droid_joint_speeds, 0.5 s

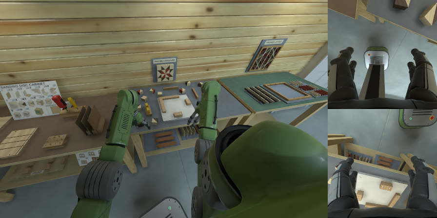R joints 43 -14 93 39 106 164 -27, 385 -478 150, 0 0 -100, 0 100 0, 126, tips 18 -74 147, 18 74 147, -18 74 147, -18 -74 147. L joints -34 21 72 15 127 139 -110, 517 -92 149, 0 0 -100, 0 -100 0, 126, tips 18 74 147, 18 -74 147, -18 -74 147, -18 74 147. Torso joints 702. Base. Camera 97 -38 713, 62 -36 -70, -50 -86 0

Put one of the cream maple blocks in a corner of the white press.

[0.00, -0.02, 0.02, 0.01, 0.00, 0.00, -0.01, 0.00, 0.000, 0.000, 0.000, 0.000, 0.000, 0.000, 0.000, 0.000, 0.000, 0.000, 0.000, 0.000, 0.00, -0.02, 0.02, 0.00, 0.00, 0.00, 0.00, 0.00, 0.000, 0.000, 0.000, 0.000, 0.000, 0.000, 0.000, 0.000, 0.000, 0.000, 0.000, 0.000, 0.000, 0.153, -0.105, -0.135]
